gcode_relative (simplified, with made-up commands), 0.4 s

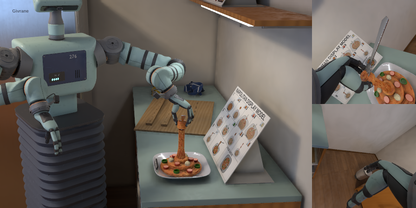R 420 -204 216, 0 0 -100, 100 0 0, 81, tips 13 -10 103, 18 89 104, 3 90 105. L 489 290 206, 3 -4 -100, -66 -75 1, 22, tips 11 -21 104, 21 -56 105, 3 -56 105. Base. Camera 1555 -618 752, -76 56 -32, 59 81 0

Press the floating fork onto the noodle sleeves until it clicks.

T1 G91 G1 X-0.3 Y-0.5 Z0.0
T2 G91 G1 X0.1 Y-0.4 Z-12.1 A0.0 B0.0 C0.0 S6.9
T2 M100 (thumb) 1.3 -2.3 -1.0
T2 M100 (index) -0.4 1.4 -1.6
